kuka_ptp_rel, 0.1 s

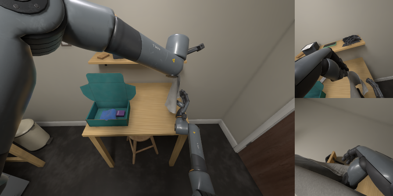R joints 11 -7 17 77 163 -23 -69, 698 -200 976, 80 47 38, 50 -86 0, 62, tips 17 8 124, 27 86 125, 6 86 124, -16 86 121. L joints 132 23 -120 87 82 -43 123, 668 -145 1168, 22 -30 -93, -95 -26 -14, 0, tips 14 -43 123, 24 -50 125, 6 -49 126, -13 -47 121. Torso joints 688. Base. Head 0 42. Camera 134 0 1450, 74 0 -67, 0 -100 0

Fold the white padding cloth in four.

R: PTP_REL {A1 -0.24, A2 0.53, A3 -0.06, A4 0.25, A5 0.05, A6 0.13, A7 0.56}
R: GRIP(62.2)
